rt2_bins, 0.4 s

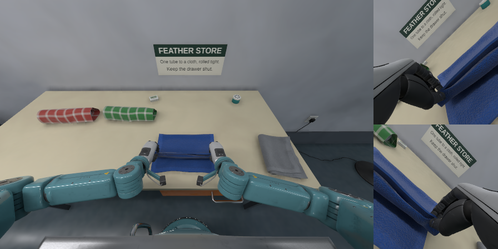R 409 -110 861, 31 0 -95, 95 -1 31, 0, tips 10 43 122, 17 57 125, 4 58 125. L 412 141 861, 31 -1 -95, -95 1 -31, 0, tips 18 -43 123, 22 -58 126, 4 -54 124. Base. Head 0 49. Camera 142 0 1372, 66 0 -75, 0 -100 0

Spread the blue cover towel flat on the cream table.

0 123 129 119 128 126 126 255 128 128 128 128 128 128 128 128 128 122 129 120 128 128 128 255 128 128 128 128 128 128 128 128 128 128 128 128 128 128
